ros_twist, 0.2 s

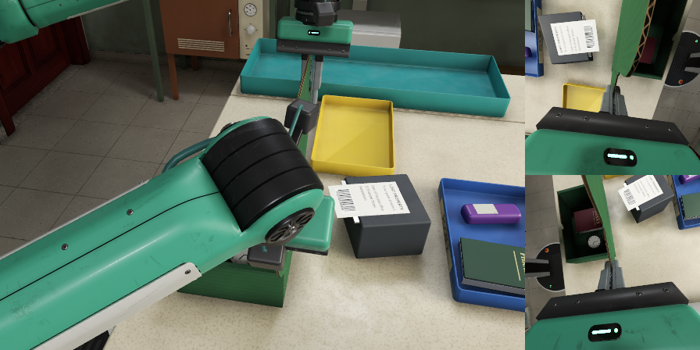R 726 -128 186, 0 53 -85, 100 -1 -1, 2. L 725 189 195, 0 -21 -98, -100 1 0, 2. Camera 778 -504 586, -15 77 -63, 98 18 0

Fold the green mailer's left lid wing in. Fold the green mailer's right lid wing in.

right_twist: {linear: {x: -0.037, y: 0.001, z: 0.000}, angular: {x: 0.01, y: -0.05, z: -0.53}}
right_gripper: {position: 0.000}
left_twist: {linear: {x: -0.023, y: -0.005, z: 0.001}, angular: {x: 0.01, y: -0.04, z: 0.53}}
left_gripper: {position: 0.000}
